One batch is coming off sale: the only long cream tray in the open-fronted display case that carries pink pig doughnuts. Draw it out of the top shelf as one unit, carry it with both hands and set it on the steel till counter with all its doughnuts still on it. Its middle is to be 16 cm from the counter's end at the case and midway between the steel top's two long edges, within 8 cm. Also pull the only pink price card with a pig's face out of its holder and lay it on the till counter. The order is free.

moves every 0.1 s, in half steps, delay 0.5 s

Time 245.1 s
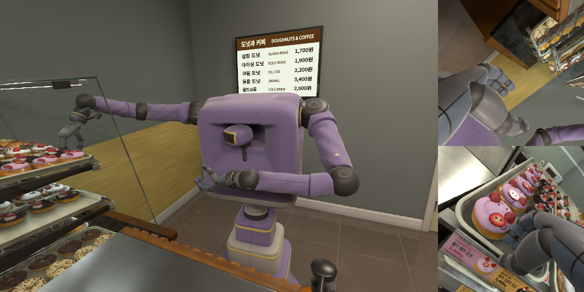C518 R354566466500600500452500412020t517520606i526556606m507556606e397542550 L476595461424455546537411473054t517495606i526425607m507425607e589587415

Rt501520497
Rt501522496
Rt501524495
Rt502522495
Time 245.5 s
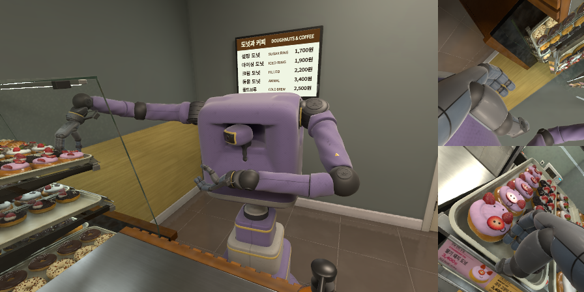C518 R353565464500600500452500412029t516512607i526557607m507557607e397541548 L476595461424454546537411473054t517495606i526425607m507425607e589587415

Rt502523495
Rt502524494
Rt502525494
Rt502526493
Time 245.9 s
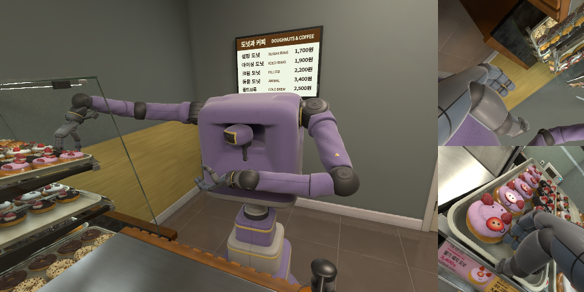C518 R353565464500600500452500412026t516516607i526557607m507557607e397541548 L476595461424454546537411473054t517495606i526425607m507425607e589587415

Rt502527493
R500504496t502527492
R504500504t502528492
R507498511t503528491i500500499m500500499
R511498517
R513498517i500499500m500499500
